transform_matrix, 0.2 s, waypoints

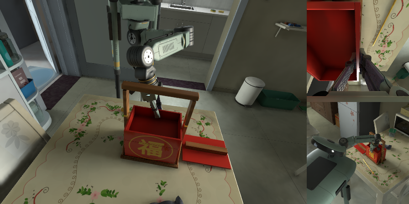R 816 -32 908, 16 30 -94, -92 40 -3, 5. Base. Camera 1245 -210 1346, -73 26 -63, 27 96 9
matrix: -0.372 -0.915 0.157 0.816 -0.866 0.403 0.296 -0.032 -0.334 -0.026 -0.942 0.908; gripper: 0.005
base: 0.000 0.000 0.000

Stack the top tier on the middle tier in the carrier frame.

matrix: -0.370 -0.916 0.157 0.816 -0.866 0.401 0.297 -0.032 -0.335 -0.026 -0.942 0.907; gripper: 0.023
